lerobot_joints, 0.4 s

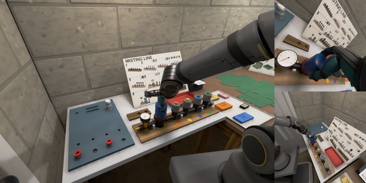R joints 10 -13 50 136 -34 33 76, 358 172 937, -2 0 -100, 98 -17 -2, 60, tips 13 3 104, 20 75 105, 5 75 105. Torso joints 505. Camera -81 320 1283, 86 -8 -50, -11 -99 -3
{"j1.pos": 10.3, "j2.pos": -12.6, "j3.pos": 49.6, "j4.pos": 135.6, "j5.pos": -33.5, "j6.pos": 33.4, "j7.pos": 75.6, "grip.pos": 74, "thumb_x.pos": 12.8, "thumb_y.pos": 2.8, "thumb_z.pos": 104.3, "index_x.pos": 19.8, "index_y.pos": 75.0, "index_z.pos": 105.3, "middle_x.pos": 5.2, "middle_y.pos": 75.3, "middle_z.pos": 105.1, "t1.pos": 505.3}

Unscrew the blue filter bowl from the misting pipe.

{"j1.pos": 3.4, "j2.pos": 20.7, "j3.pos": 56.8, "j4.pos": 111.6, "j5.pos": -47.0, "j6.pos": 85.3, "j7.pos": 140.9, "grip.pos": 74, "thumb_x.pos": 12.5, "thumb_y.pos": 2.5, "thumb_z.pos": 104.4, "index_x.pos": 19.8, "index_y.pos": 74.8, "index_z.pos": 105.3, "middle_x.pos": 5.2, "middle_y.pos": 75.9, "middle_z.pos": 105.1, "t1.pos": 504.9}
